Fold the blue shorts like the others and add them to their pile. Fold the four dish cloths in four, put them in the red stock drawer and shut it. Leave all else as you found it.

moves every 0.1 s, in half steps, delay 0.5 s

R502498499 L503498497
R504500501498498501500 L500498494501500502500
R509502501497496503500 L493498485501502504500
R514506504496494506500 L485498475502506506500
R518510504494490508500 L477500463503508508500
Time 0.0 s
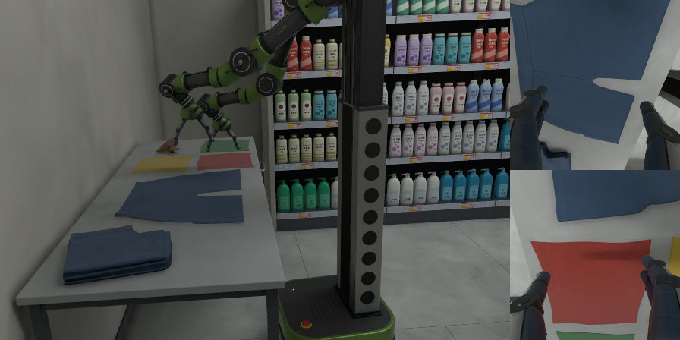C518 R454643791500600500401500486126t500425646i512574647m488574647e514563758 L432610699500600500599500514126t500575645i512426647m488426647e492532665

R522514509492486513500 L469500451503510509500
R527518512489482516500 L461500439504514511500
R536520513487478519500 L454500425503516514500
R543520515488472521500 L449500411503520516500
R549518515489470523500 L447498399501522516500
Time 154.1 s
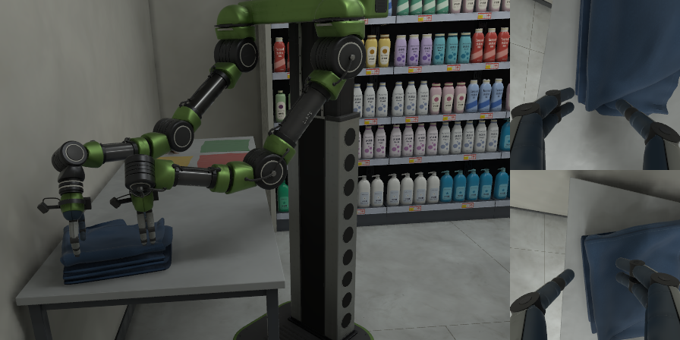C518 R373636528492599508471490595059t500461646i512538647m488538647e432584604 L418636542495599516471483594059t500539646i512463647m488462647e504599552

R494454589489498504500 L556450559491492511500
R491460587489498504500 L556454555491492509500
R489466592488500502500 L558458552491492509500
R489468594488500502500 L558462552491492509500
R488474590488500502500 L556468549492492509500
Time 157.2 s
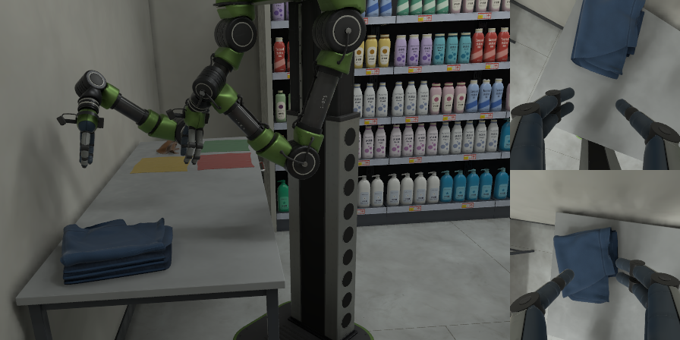C518 R368592575485598483470512595060t500461646i512538647m488538647e437585634 L446589570474597496460493591059t500539646i512463647m488462647e529596571

hold
hold
R508502506 L503500497
R516510509503498501500 L504504494500498500500
R526520515504494501500 L504510488501496497500
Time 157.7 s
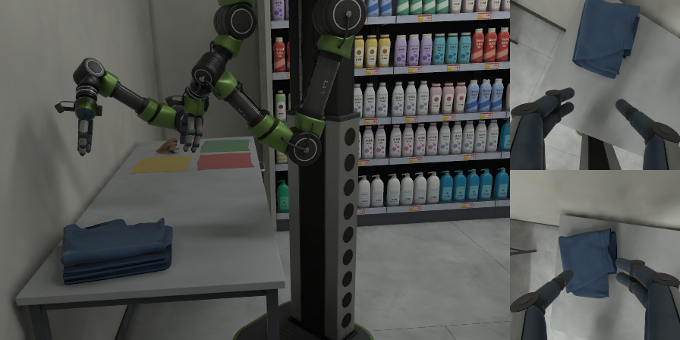C518 R368585575485597483470512595060t500461646i512538647m488538647e437577635 L446582571474597496460493591059t500539646i512463647m488462647e530587571

R535526518506492500500t500501500m500499500 L505514484501494497500m500501500
R546536523506490498500 L505520477501492497500
R556544528508488497500i500499500 L506526473503490497500t500499500i500501500
R568552532508484497500 L508532466503488495500
R578558537509482497500 L509536463503486495500
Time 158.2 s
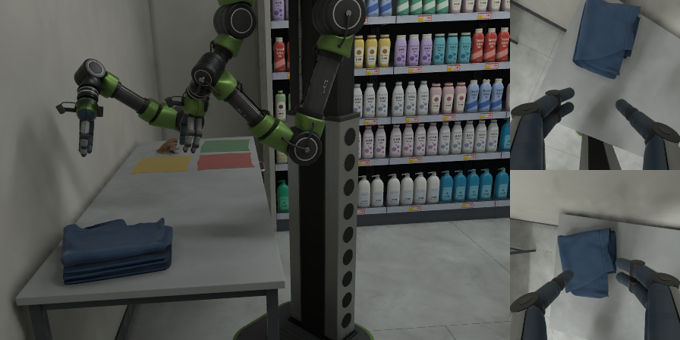C518 R370586576485598484469511594060t500461646i512538647m488538647e439578636 L446583570475597496459493591059t500539646i512463647m488462647e531588571

R587560539509480497500t500501500m500499500 L510538461503484495500t500496499i500503499m500504499
R590558537509480497500 L512540460503484495500t500499500i500501500m500501500
R594556536509480497500t500504499i500497499m500497499 L512540460503484495500t500496500i500503500m500503500
R596554533509480495500t500501500i500499500m500499500 L515540461503484495500t500499500i500501500m500501500
R597552533509480495500t500504500i500497500m500497500 L515540461503486495500t500499500m500501500
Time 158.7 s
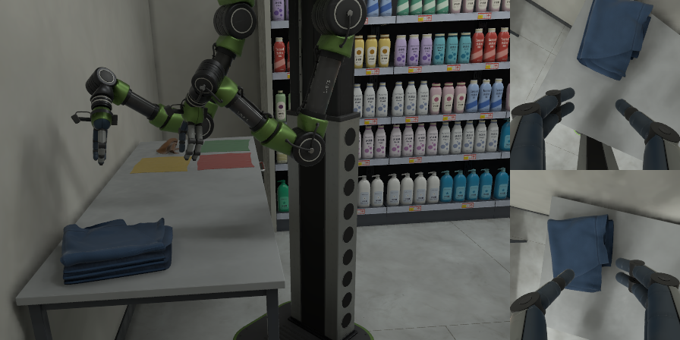C518 R381596582488599488460506591058t500462646i512537647m488537647e448583640 L447589564478597496452493588058t500538646i512463647m488463647e534588570

R599548532508480493500t500501500i500500501m500499500 L515540461503486495500
R601546532506480494500t500501500i500499500 L517542463503486495500
R602542529506478494500i500499500 L517542463503484495500t500499500i500501500m500501500
R604540528506478494500 L520540464503484495500t500500501
R606536526506478494500 L520540464503486495500t500499500
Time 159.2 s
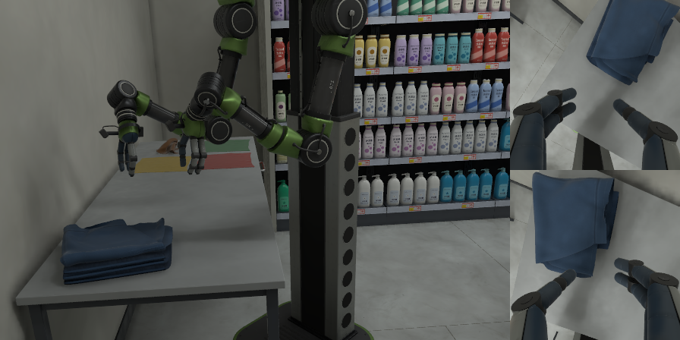C518 R400608590491599493447502585054t500464645i512536646m488535647e464589647 L449597556482598496442493581052t500535645i512466647m488465646e538589569

R608536521506478494500t500504500i500497500m500497500 L522542465503486495500m500501500
R610532514506476494500t500502500m500498500 L523542467501486496500
R608530495507474496500t500505499i500496499m500496499 L523540469501484496500i500501500m500501500
R606526477507472496500t500501500i500498500m500498500 L525540468501484496500t500499500
R602524459506474498500t500499500 L525540468503486495500t500496500i500503500m500503500
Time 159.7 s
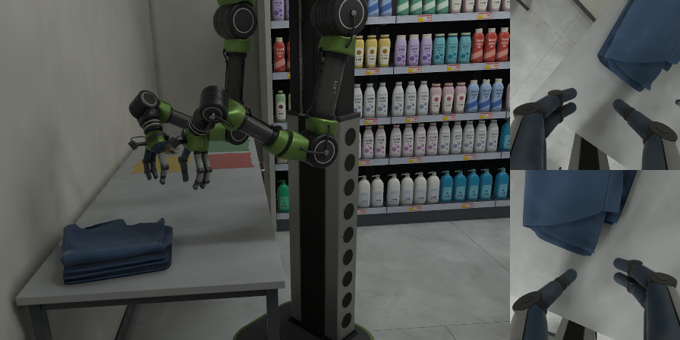C518 R420617596496600496435500576052t500465645i512534647m488534646e479592655 L452606548486599496434494575051t500535646i512466646m488466647e542590569

R599522448502478499500t500500501 L527542468503486495500t500499500i500502500m500502500
R597520444500482500500t500499500 L528542470503486495500t500496500i500503500m500503500
R597520444498484501500t500501500 L528542472503486495500t500499500i500501500m500501500
R601520447498486501500i500499500m500499500 L529542473501486496500t500501500
R601522449498488501500m500499500 L531540473501486496500t500501500
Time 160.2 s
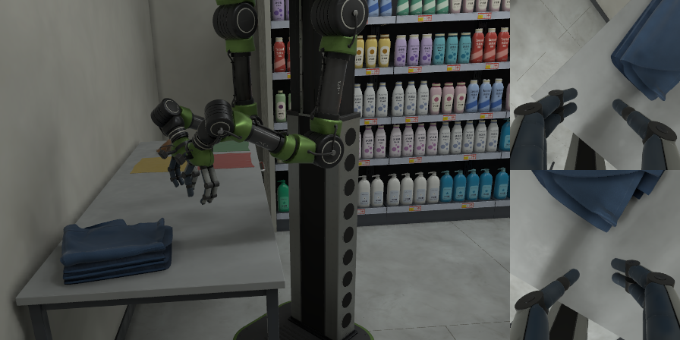C518 R442623594499600501423499563045t500469645i512531646m488531646e488592663 L457615541490599497426495567049t500533645i512467647m488467647e546591570

R603522455497490499500t500504499i500497499m500497499 L532540475501486496500
R604524459497490499500t500501500i500499500m500499500 L532540475503486495500t500499500
R606526464497492499500 L533542478503486495500i500501500m500501500
R606528471497492499500 L533540478503486495500
R601526479497492497500 L532538481501486496500t500496499i500503499m500503499
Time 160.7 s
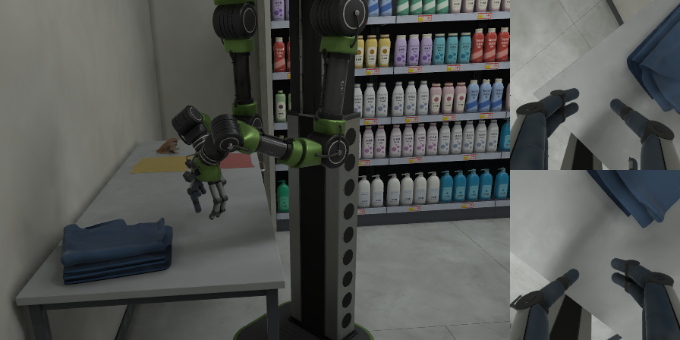C518 R462628583498600502416497554045t500469645i512531647m488531646e487591666 L463624535494600498420497560045t500532645i512469647m488469647e550591572

R592524484 L530534484501488496500t500499500i500501500m500501500
R577522491499496496500m500499500 L527528487501490497500
R566518495499496498500 L521522489501492497500t500500501
R550514498 L516518492501494497500t500501500
R538510500499498498500 L513514494
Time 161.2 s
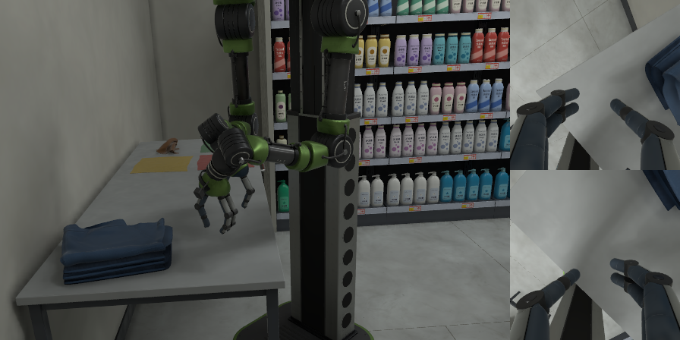C518 R484633576498600501412498548043t500470645i512530647m488530646e485591668 L469632530498600499414498551043t500530645i512470646m488470646e553592573

R523506501
hold
hold
hold
hold
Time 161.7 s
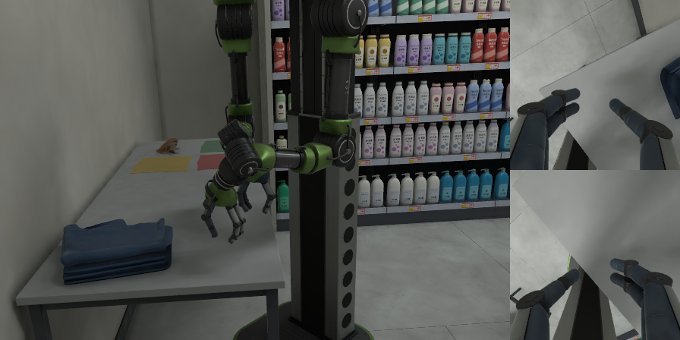C518 R496637574499600500411499546042t500470645i512530647m488529646e483591668 L473637527500600500411500546042t500530645i512470646m488470647e555592574

hold
R501500502
R499500503
hold
R499500503
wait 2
B498498498
B494492491
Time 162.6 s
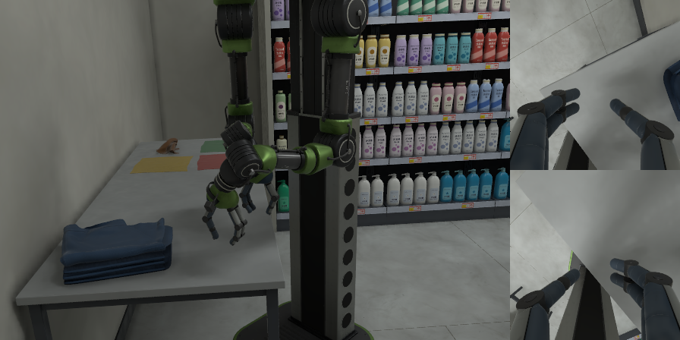C518 R498638574500600500411500546042t500470645i512530647m488529646e483591668 L474638527500600500411500546043t500530645i512470646m488470647e555592574

B487483482
B479474472
B472466463
B466460456
B462455451
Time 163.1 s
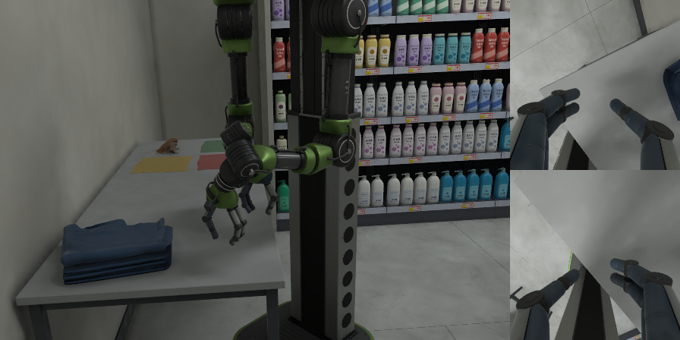C518 R497638576500600501412499547042t500470645i512530647m488529646e483591670 L473638529500600500412500547043t500530645i512470646m488470647e554592576

B459452447
L502500499500498500500 B458451445
B457451444
B458451445
B461454448
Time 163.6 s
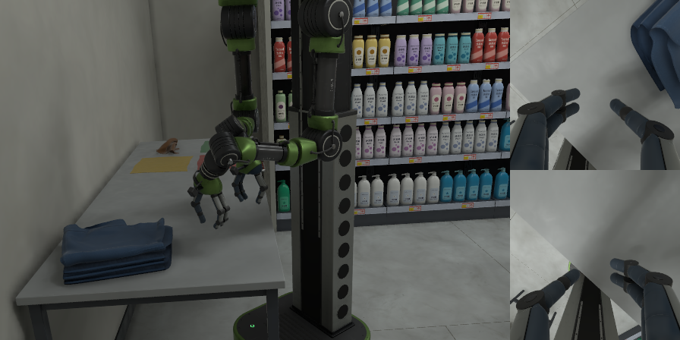C518 R489638607500600500419500559042t500470645i512530647m488529646e489591702 L458638564500600500420500559043t500530645i512470646m488470647e546592599

B465458453
B470464460
B476471468
L502500493 B482479476
B490487486
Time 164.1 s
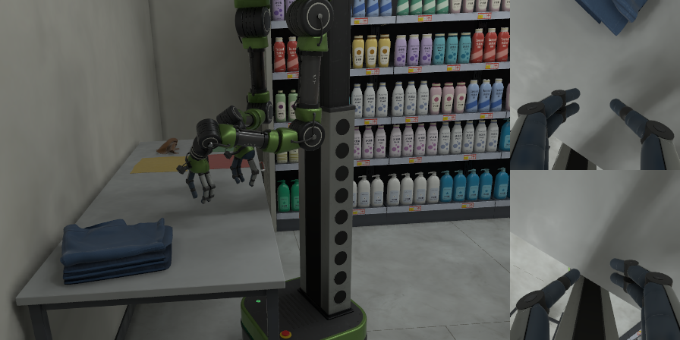C518 R485637652500600500433500574042t500470645i512530647m488529646e505591745 L446638617500600500433500574043t500530645i512470646m488470647e539592632

B497494494
B500494496
B501487491
B501477484
B501467478
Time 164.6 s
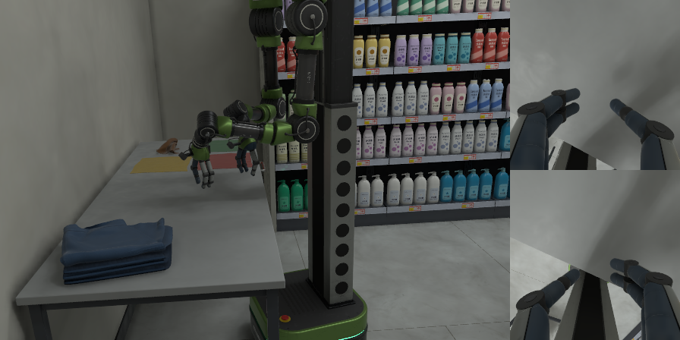C518 R488637677500600500442500581042t500470645i512530647m488529646e517591766 L445637646500600500441500581043t500530645i512470646m488470647e539592650

B501459473
B501452468
B501447464
R501500497 B501442460
B501438457
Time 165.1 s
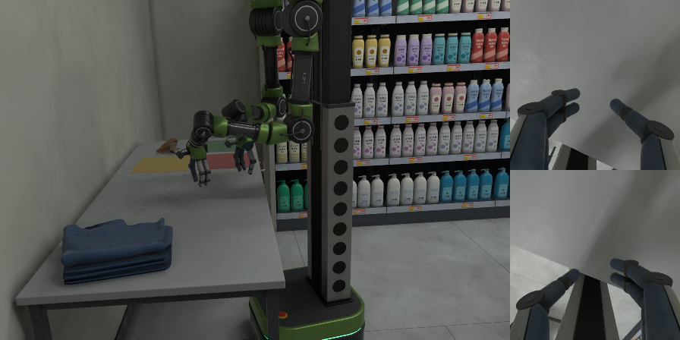C518 R483638686500600501446499584042t500470645i512530647m488529646e517591776 L439638657500600501445499584043t500530645i512470646m488470647e533592659

B501435455
B501433454
B501432454
B501433454
B501435455
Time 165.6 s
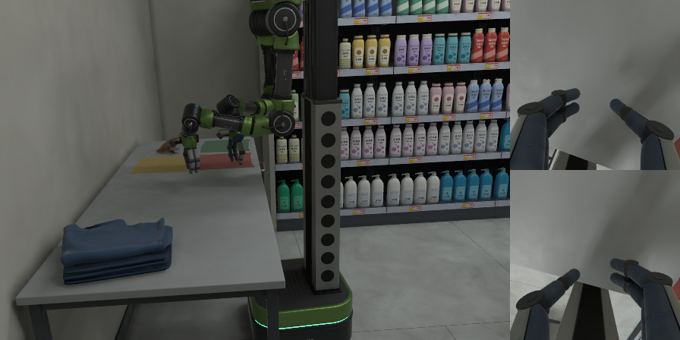C518 R473638725500600501458499591042t500470645i512530647m488529646e519591808 L425638702500600500458500591043t500530645i512470646m488470647e519592691

B501438457
B501442460
B501447464
B502453468
B502461473
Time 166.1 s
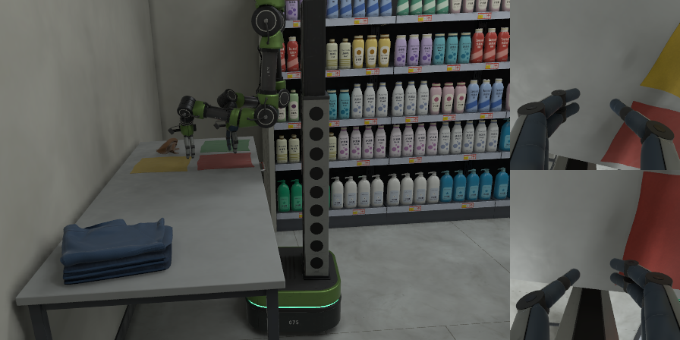C518 R468638774500600500474500597042t500470645i512530647m488529646e528591847 L417638760500600500474500597043t500530645i512470646m488470647e507592731

B501469478
B501477484
B501485490
hold
hold
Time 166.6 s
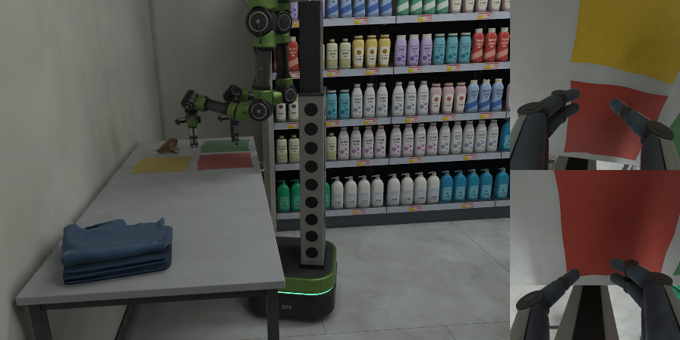C518 R470638811500600500487500599042t500470645i512530647m488529646e539591875 L418637803500600500487500599043t500530645i512470646m488470647e503592763

hold
R503508497 L504508499 B500499500
R509518501 L508516504
R515530506500502500500 L513530508498502501500
R516540505 L518540509
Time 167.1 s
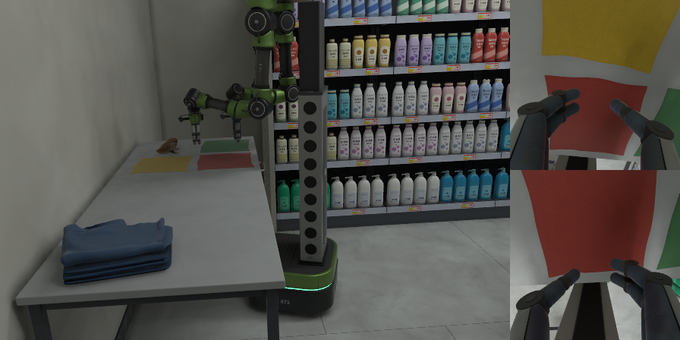C518 R471638819500600500491500600042t500470645i512530647m488529646e542591882 L419637814500600500490500600043t500530645i512470646m488470647e502592771

R520554504 L522556508498504501500
R523566501503504501500 L523566507
R526574502 L524574509500504500500
R526574502503504501500 L527574510
R525568504 L525568511500504500500
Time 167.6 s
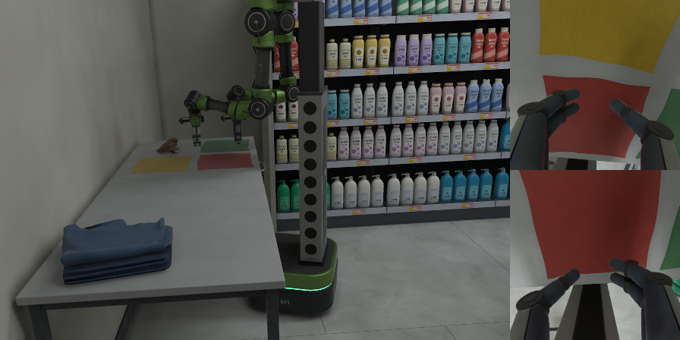C518 R472642820500600500491500600042t500470645i512530647m488529646e543591883 L420642815500600499491501600043t500530645i512470646m488470647e504592771

R522558503500502500500 L522558509
R518546503500502500500 L517544507498502501500
R513534500 L514534504
R508520499
hold
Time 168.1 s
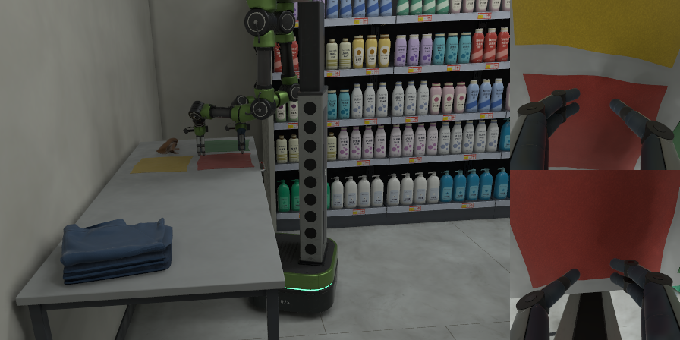C518 R477656820500600502493498600042t500470645i512530647m488529646e546591886 L425656816500600499493501600043t500530645i512470646m488470647e506592770

hold
hold
L502500499
R502502499 L502502499
R502504499 L502504499
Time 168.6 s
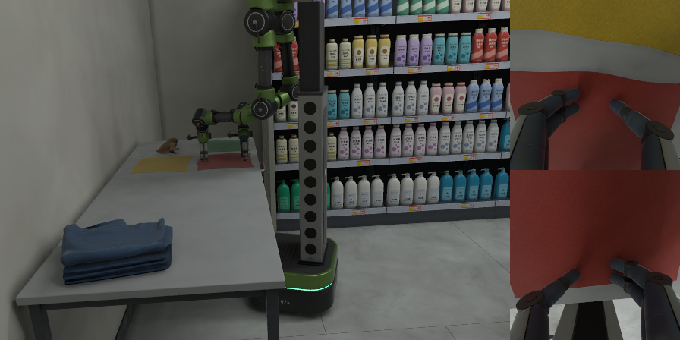C518 R479663820500600502494498600042t500470645i512530647m488529646e547590886 L427663817500600498494502600043t500530645i512470646m488470647e507592770

R502504499 L502506499
R502504499 L500508500
R503506501 L500508500
R503506501 L502508499
R501508502
Lt500501501i500501500m500501500
R501506502i500499500
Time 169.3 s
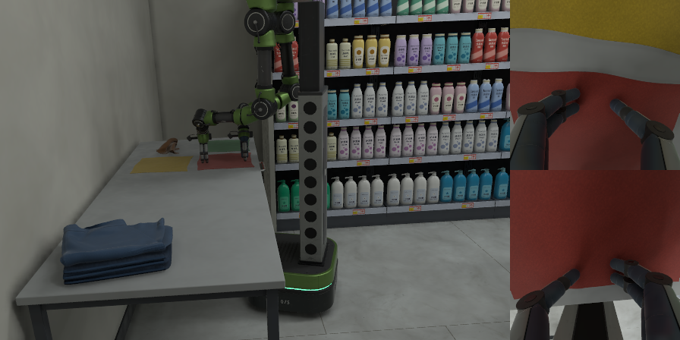C518 R479664820500600502494498600042t500470645i512530647m488529646e547590886 L427664817500600498494502600042t500530645i512470646m488470647e507592770

L502506499
Lt500501501
hold
R503504501t500500501 Lt500502501
Rm500500501
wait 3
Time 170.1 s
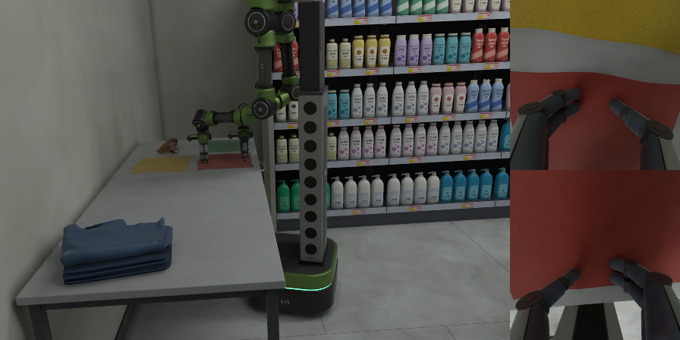C518 R479664820500600501494499600042t500470646i512529647m488529647e547590886 L427664818500600499494501600041t500529645i512471646m488471647e507592770

Lt500503501
R501506502500500500500 L501506497500500500500
R501506502497500499500 L501506497502500499500
hold
L502506499t500503501
R503504501498500501500m500501500
Li500499500
hold
Rt500500499
hold
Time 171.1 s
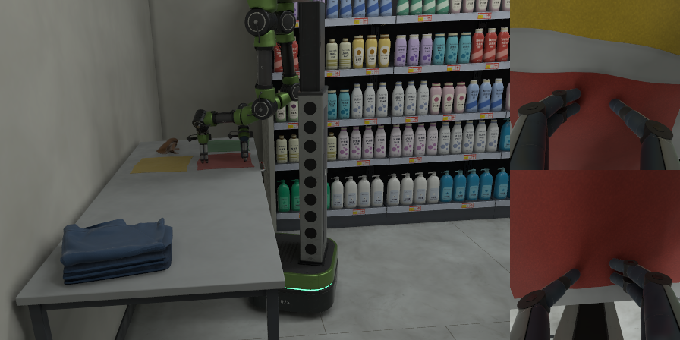C518 R479664820500600500494500600042t500470646i512529647m488529647e547590886 L427664817500600500494500600041t500530646i512471646m488471646e507592770

Li500499501m500500501
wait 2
R500506500i500501500
hold
Rt500503500i500498500m500498500 L502506499t500497499i500502499m500503499
R503504501t500510498i500492499m500492499 Lt500493498i500505499m500506499
Rt500517495i500486497m500486497 Lt500489497i500508498m500508498
Rt500518494i500485496m500485496 Lm500507499
R502504499t500513496i500488497m500488497 Lt500488497i500510498m500510498
Rt500504500i500495500m500495500 Lt500492498i500507499m500507499
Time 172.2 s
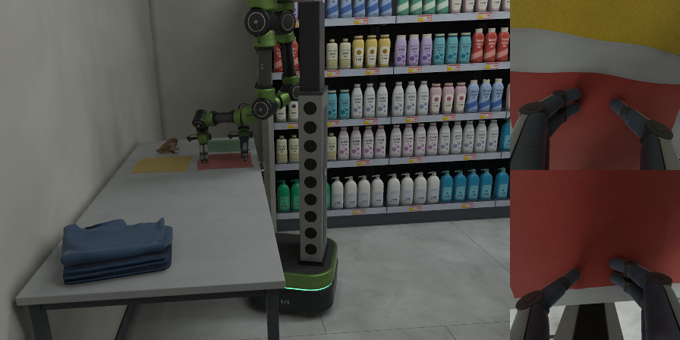C518 R479664820500600500494500600042t500470645i512529646m488529646e547590886 L427664817500600500494500600042t500531646i512471647m488471647e507592770

R502502499t500497503i500500502m500500502 L504504501t500497500i500504500m500504500
R500504500 L503504501i500501501
Rt500495503i500502502m500502502 Lt500503502i500499501m500499501
Rm500503502 L502506499t500503502i500498502
Rt500496502i500503502 Lt500503502m500498502
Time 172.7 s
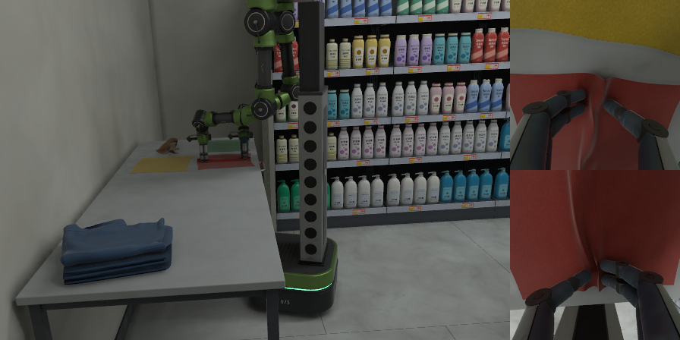C518 R479665820500600500494500600007t500489640i512514643m488514643e547590886 L427664817500600500494500600019t500518642i512481644m488481645e507592770

Lt500503502
Ri500503502m500504502 Li500497501m500498501
R501506502t500494502i500506502m500506502 Lt500505501i500496501m500496501
Rt500492502i500509502m500508502 L502506499t500507501i500494501m500494501
R503504501t500491502i500509502m500509502 Lm500493501
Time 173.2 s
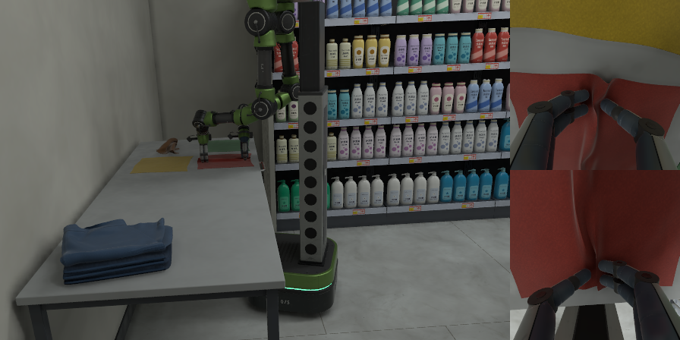C518 R479664820500600500494500600010t500486643i512513644m488514644e547590886 L427664817500600500494500600016t500516643i512483645m488484645e507592770

Rt500491502i500509502m500509502 Lt500507502i500494502m500493502
R503506501t500492502i500509502m500509502 Lt500506502i500494502m500494502
Rt500493501i500508501 Lt500506502i500494502m500494502
R503506501i500507501m500506501
Rt500502500i500499500m500500501 Lt500499500i500501500m500501500
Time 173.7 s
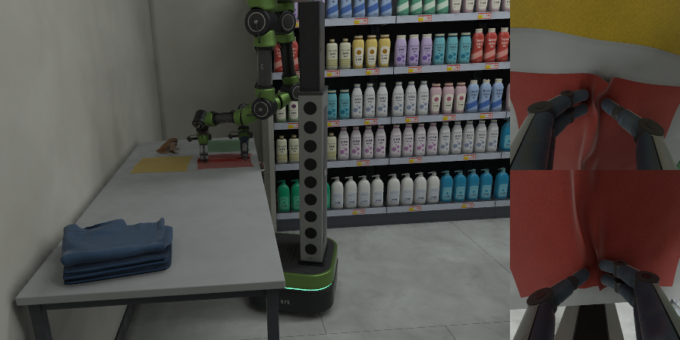C518 R479664820500600499494501600017t500482644i512516645m488517645e547590886 L427664817500600500494500600021t500520644i512481645m488482645e507592770

Rt500510498i500492499m500494499 L504506499t500493498i500505499m500505499
R501504502t500519494i500485496m500487496 Lt500488497i500509498m500509498
Rt500523490i500481494m500482494 L504506499t500487496i500510497m500510497
R503504501t500518492i500485495m500485495 Lt500486495i500512497m500512497
Rt500506498i500493498m500493499 L502504499t500492497i500508498m500508498
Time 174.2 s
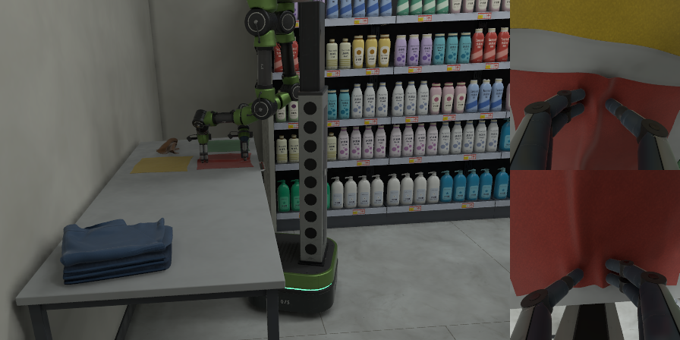C518 R479664820500600499494501600033t500474645i512524646m488523646e547590886 L427664818500600500494500600029t500524645i512477646m488477646e507592770

R503502501t500498503i500499501m500500502 Lt500498500i500503500m500503500
R502504499t500496504i500501502m500502502 L502504499t500503503i500499502m500499502
Rt500495504i500502502m500503502 Lt500505503i500497502m500498502
R502504499t500495503i500503502m500504502 Li500497502m500497502
Ri500503502 L502506499t500504502i500497502
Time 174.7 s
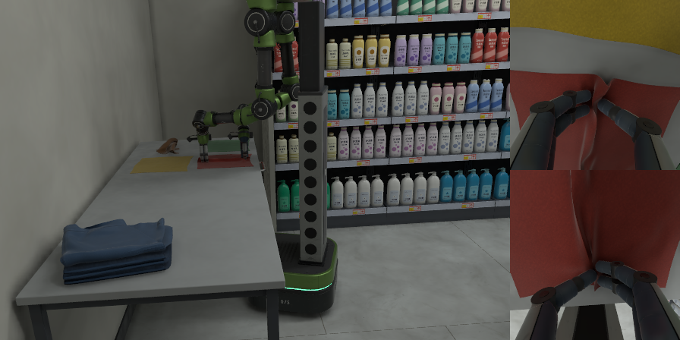C518 R479665820500600500494500600000t500495638i512508642m488508642e547590886 L427665817500600500494500600002t500509641i512489643m488489643e507592770

Rt500496502i500503502m500504502 Lt500504502i500496502
Rt500495502i500503502m500504502 Lt500504502m500496502
Rt500494502i500505502m500506502 Lt500506502i500495502m500495502
Rt500492502i500507502m500507502 Lt500507502i500493502m500494502
Rt500492502i500508502m500507502 Lt500507502i500493502m500493502
